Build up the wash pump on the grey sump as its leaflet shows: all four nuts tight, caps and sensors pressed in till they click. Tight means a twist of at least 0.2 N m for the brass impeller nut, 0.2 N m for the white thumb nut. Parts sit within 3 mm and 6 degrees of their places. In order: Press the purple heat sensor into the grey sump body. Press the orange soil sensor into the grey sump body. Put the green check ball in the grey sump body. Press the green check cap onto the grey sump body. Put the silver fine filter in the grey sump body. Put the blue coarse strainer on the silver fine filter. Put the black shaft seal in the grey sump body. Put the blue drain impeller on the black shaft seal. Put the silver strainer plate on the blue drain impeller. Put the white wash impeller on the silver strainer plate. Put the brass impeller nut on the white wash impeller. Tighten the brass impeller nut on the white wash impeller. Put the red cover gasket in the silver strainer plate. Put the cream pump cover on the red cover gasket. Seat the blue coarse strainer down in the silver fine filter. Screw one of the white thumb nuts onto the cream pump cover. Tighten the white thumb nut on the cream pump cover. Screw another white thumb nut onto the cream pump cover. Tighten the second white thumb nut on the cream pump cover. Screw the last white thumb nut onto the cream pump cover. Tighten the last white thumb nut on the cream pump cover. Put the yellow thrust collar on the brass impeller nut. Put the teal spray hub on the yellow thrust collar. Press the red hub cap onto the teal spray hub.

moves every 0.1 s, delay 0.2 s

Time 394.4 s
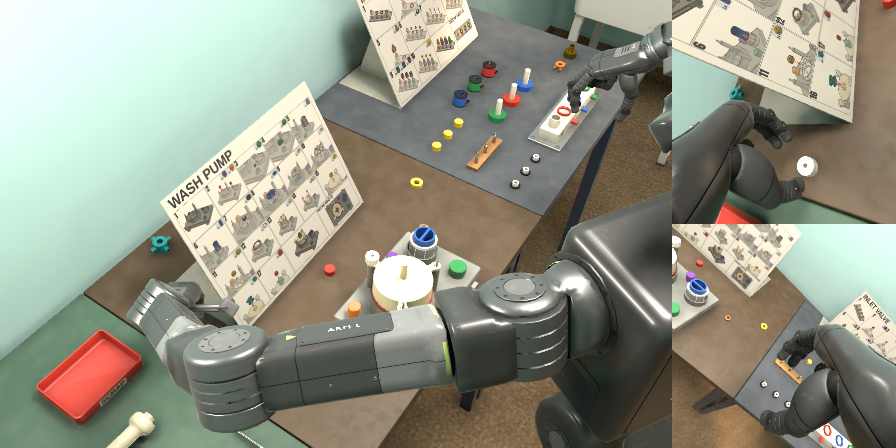C547 R622697508500600500410500544062t515509624i524585626m506585625r490540566l478539560e710681473 L441765435500600500504500400043t515482624i524424625m506424626r490460566l478461560e475676356

hold
hold
L501499500
L501499501
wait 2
L501498500
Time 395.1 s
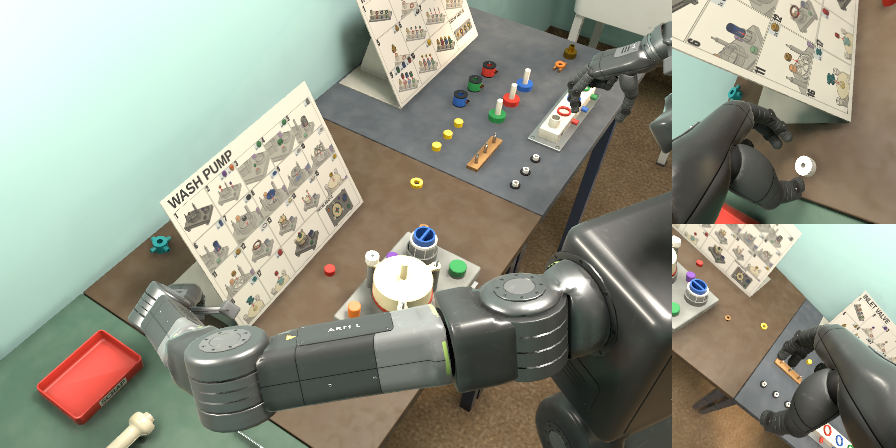C547 R622697508500600500410500544062t515509624i524585626m506585625r490540566l478539560e710681473 L441765435500600500504500400043t515482624i524424625m506424626r490460566l478461560e475676356

hold
L501500499t500497500i500503500m500504500
L501509498i500501500m500502499
L502519496t500492499i500503500m500504499r500500498l501500498
L502521497t500499500i500501500m500501500r500500501l501500500
L501516499t500496500i500503500m500503500r499500500
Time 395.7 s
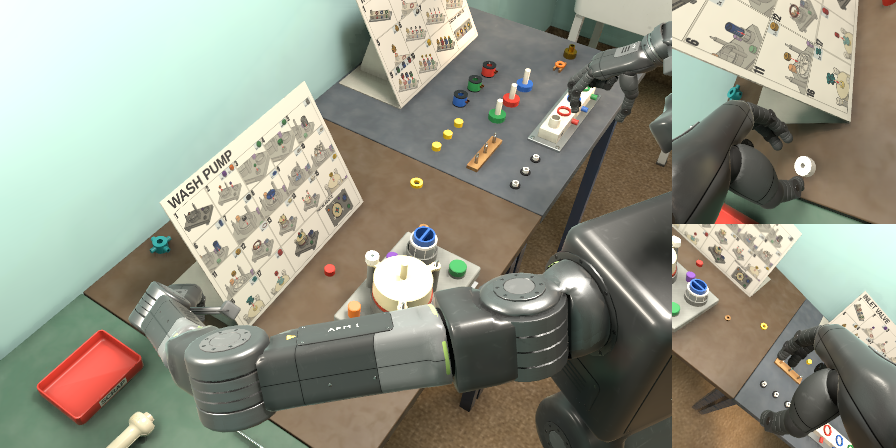C547 R622697508500600500410500544062t515509624i524585626m506585625r490540566l478539560e710681473 L441768435500600500504500400039t515480624i524426625m506426625r490460566l478461560e475678357

L501508500t500502500i500501500m500500501r500500501l500500501
L501503500500500501500
L501499500t500502500m500499500
Lt500498500i500502500m500504499
